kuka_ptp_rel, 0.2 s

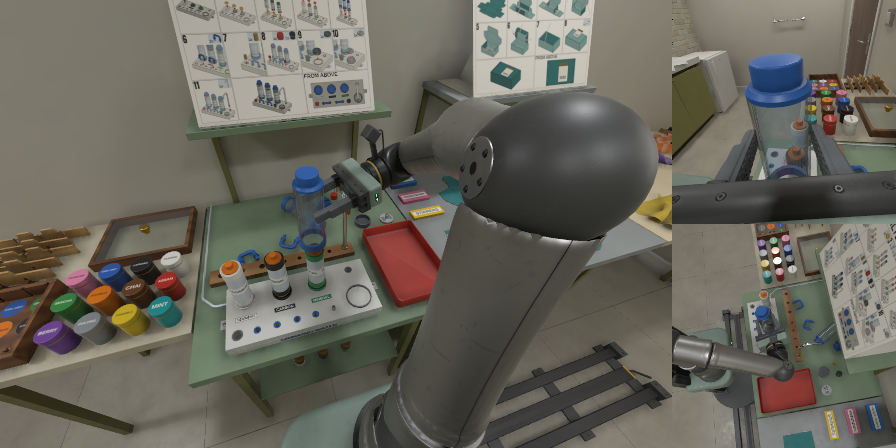R joints 41 9 22 115 59 105 -130, 386 64 292, -17 96 -23, 98 18 1, 56. Torso joints 446. Base. Camera 12 127 602, 70 -20 -69, -28 -96 0

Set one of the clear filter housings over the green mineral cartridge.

PTP_REL {A1 1.78, A2 0.83, A3 1.90, A4 0.78, A5 -0.72, A6 -1.06, A7 -1.07}
GRIP(44.0)
SET_torso({t1 1.0})
